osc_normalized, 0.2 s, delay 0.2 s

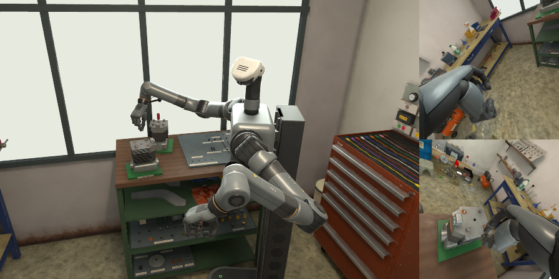R 637 -388 236, 0 1 -100, 37 93 1, 1, tips 18 35 124, 25 60 125, 6 45 63, -14 43 56. L 220 510 284, 0 0 -100, -98 19 0, 10, tips 18 -28 107, 26 -65 109, 6 -44 75, -13 -40 67. Camera 154 1247 957, 5 -90 -43, -100 -6 2

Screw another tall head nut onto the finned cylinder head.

[0.038, 0.072, -0.071, -0.004, 0.009, 0.061, 1.00, 0.000, 0.000, 0.000, 0.000, 0.000, 0.000, 0.000, 0.000, 0.000, 0.000, 0.000, 0.000, 0.000, 0.000, 0.000, 0.000, 0.000, 0.000, 0.79, 0.000, 0.000, 0.000, 0.000, 0.000, 0.000, 0.000, 0.000, 0.000, 0.000, 0.000, 0.000]
